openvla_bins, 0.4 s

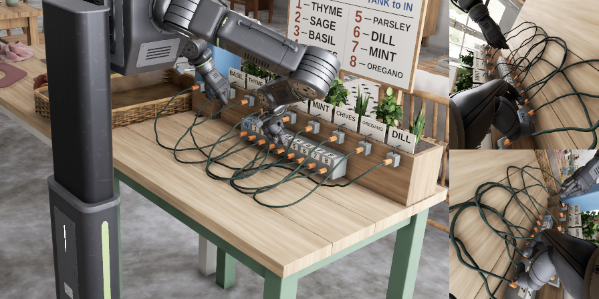R 156 -16 1845, 45 81 38, -44 -17 88, 9, tips 14 24 91, 14 55 92, 5 36 62, -8 33 56, -18 33 50. L -27 -147 2035, 1 68 74, -77 -46 44, 9, tips 14 -24 91, 15 -55 92, 5 -36 62, -8 -34 56, -18 -33 50. Base. Camera 826, 4 -92 -39

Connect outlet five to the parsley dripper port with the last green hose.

129 128 79 132 170 154 27 128 128 128 128 128 128 128 128 128 128 128 128 128 128 128 64 110 154 131 89 98 27 128 128 128 128 128 128 128 128 128 128 128 128 128 128 128 128 128 128
